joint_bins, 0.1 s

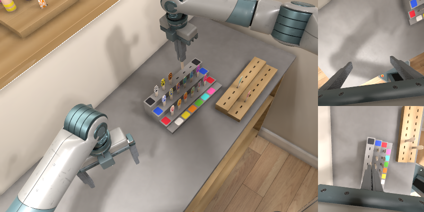R joints 71 8 -69 54 60 -96 -65, 758 -81 200, 1 -8 -100, -96 -30 1, 1. L joints 46 56 -52 125 70 -102 59, 471 316 213, 0 0 -100, 0 -100 0, 128. Torso joints 846. Base. Camera 123 288 952, 53 -21 -82, -47 -88 -8

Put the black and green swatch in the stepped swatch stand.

127 126 128 123 127 131 126 0 128 128 128 128 128 128 128 255 128 128 128 128
